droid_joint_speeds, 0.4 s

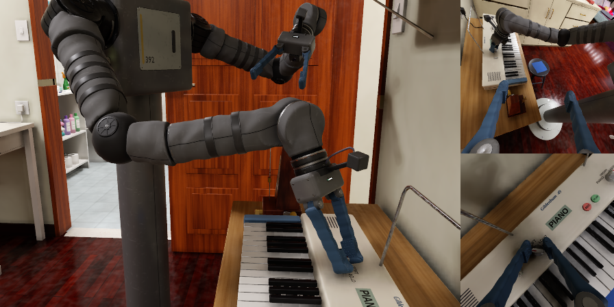R joints 42 22 -35 73 52 -94 -118, 713 -263 90, 43 -8 -90, -17 -98 0, 26. L joints 54 50 -40 120 -100 92 -49, 425 87 378, -7 -76 -65, -99 -5 16, 124. Camera 840 -876 418, -49 84 -23, 86 50 0

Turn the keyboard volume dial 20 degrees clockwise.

[0.00, 0.00, 0.00, 0.02, 0.01, -0.02, 0.01, 0.62, 0.00, 0.00, 0.00, 0.00, 0.00, 0.00, 0.00, 0.00]
